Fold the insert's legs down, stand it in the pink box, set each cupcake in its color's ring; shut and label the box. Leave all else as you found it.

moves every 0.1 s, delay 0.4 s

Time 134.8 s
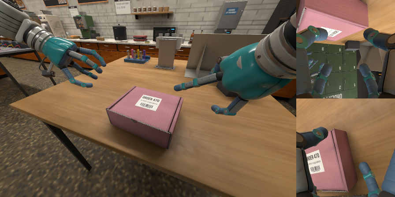C534 R540530304504577564496564424069t500459623i596500609m500541623r407500612e605464283 L455528330573567512442552562070t500542623i541500623m500458623r458500623e380443285 E505536

hold
hold
hold
hold
hold
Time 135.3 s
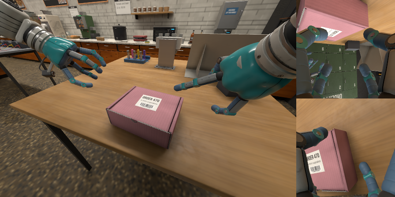C534 R540530304504577564495564424069t500459623i596500609m500541623r407500612e605463283 L455528330573567512442552562070t500542623i541500623m500458623r458500623e380443285 E505536

hold
hold
hold
hold
hold
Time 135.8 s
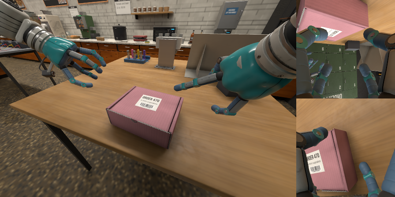C534 R540530304504577564495564424069t500459623i596500609m500541623r407500612e605464283 L455528330573567512442552562070t500542623i541500623m500458623r458500623e380443285 E505536

done
